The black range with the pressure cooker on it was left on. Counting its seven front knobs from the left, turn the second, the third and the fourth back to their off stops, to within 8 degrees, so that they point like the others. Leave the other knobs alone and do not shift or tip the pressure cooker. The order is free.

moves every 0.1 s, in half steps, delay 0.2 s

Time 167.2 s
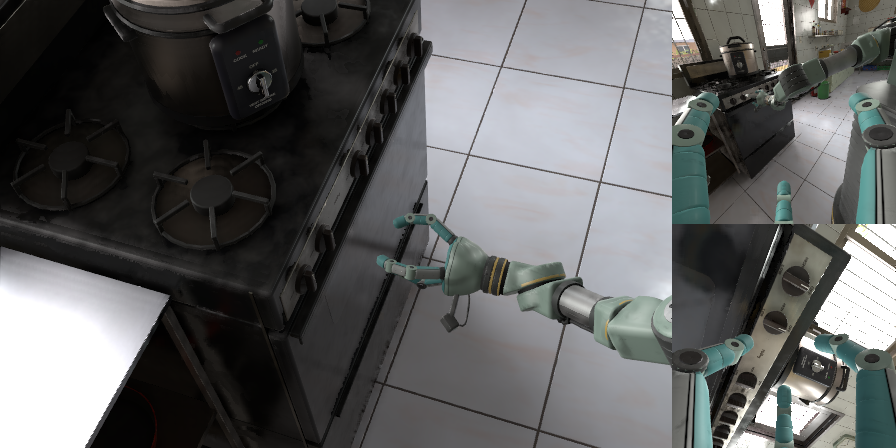C554 R496779436407500536502400506074t500455646i539522647m461523646e589740371 L603737296468507595587462532142t500582647i571459647m429459647e678773250

hold
hold
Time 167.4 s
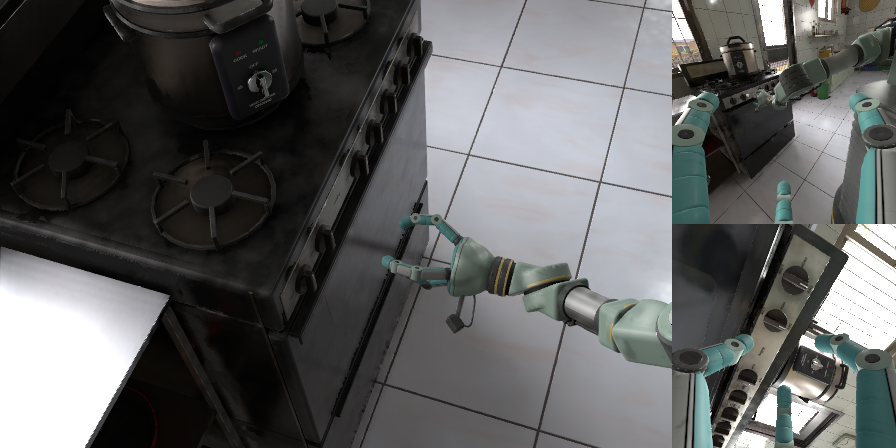C554 R497779436407500536502400505074t500455646i539523647m461523646e590740370 L603737296468507595587462532142t500582647i571459647m429459647e678773250

hold
R497500501
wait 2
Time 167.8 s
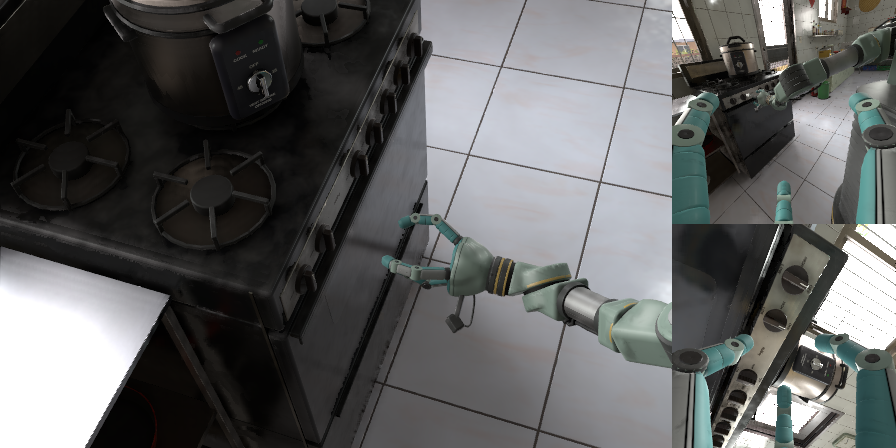C554 R497779436407500536502400505074t500455646i539523647m461523646e590740370 L603737296468507595587462532142t500582647i571459647m429459647e678773250

R501498503
hold
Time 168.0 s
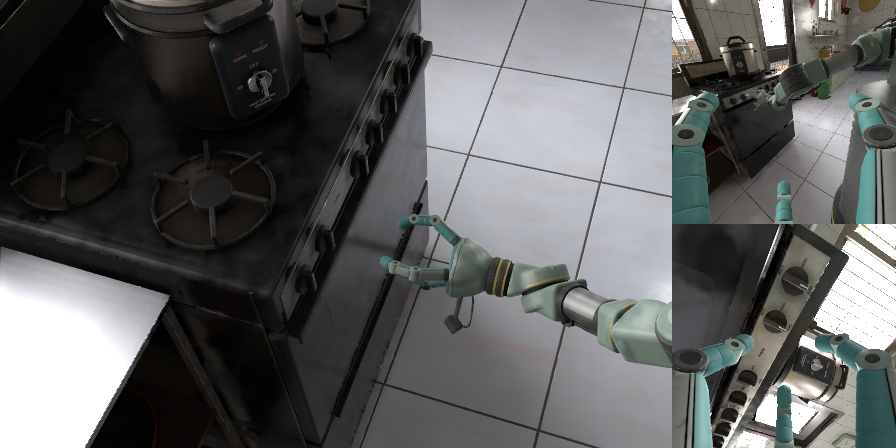C554 R496779436407500536502400505074t500455646i539523647m461523646e590740370 L603737296468507595587462532142t500582647i571459647m429459647e678773250

hold
hold
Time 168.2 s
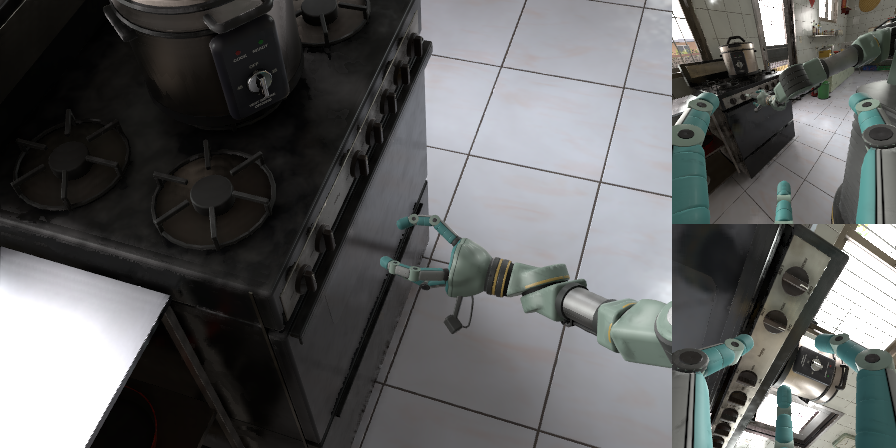C554 R496779436407500536502400505074t500455646i539523647m461523646e590740370 L603737296468507595587462532142t500582647i571459647m429459647e678773250

hold
hold
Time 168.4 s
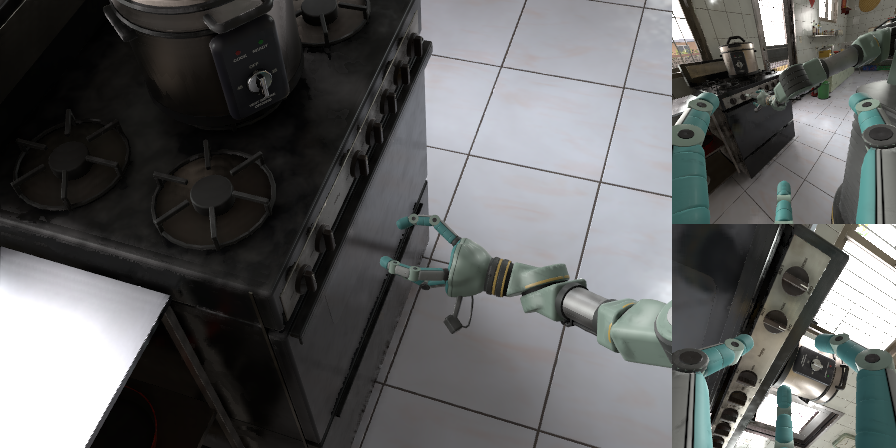C554 R496779436407500536502400505074t500455646i539523647m461523646e590740370 L603737296468507595587462532142t500582647i571459647m429459647e678773250

hold
hold
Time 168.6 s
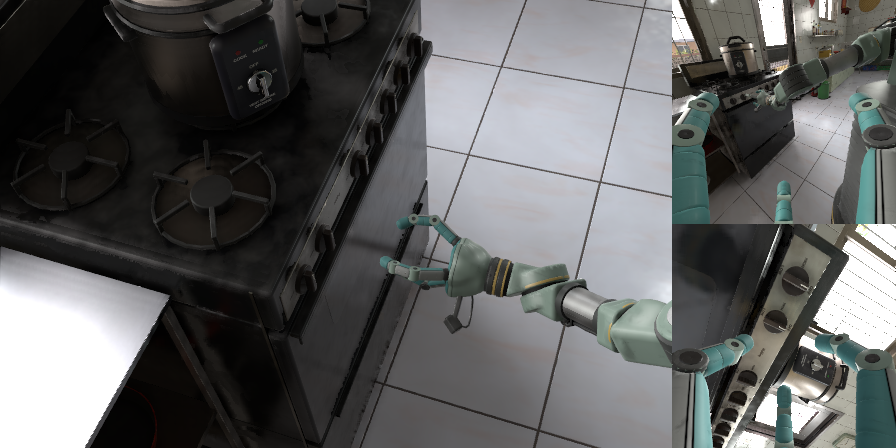C554 R496779436407500536502400505074t500455646i539523647m461523646e590740370 L603737296468507595587462532142t500582647i571459647m429459647e678773250

done
